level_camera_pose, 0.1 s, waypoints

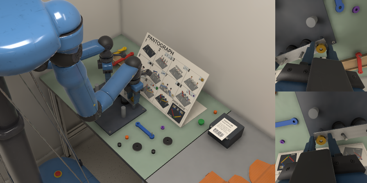R -16 1281 1204, 0 100 0, -67 0 74, 37. L -148 1281 1353, 0 100 0, -14 0 99, 37. Base. Camera 2146, 0 72 70, 100 0 0
R496820551500600500433500574037 L463820588500600500486500599037 B500500500

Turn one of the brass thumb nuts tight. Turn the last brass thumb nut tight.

R496820551500600500432500574000 L463820588500600500485500599000 B499500500
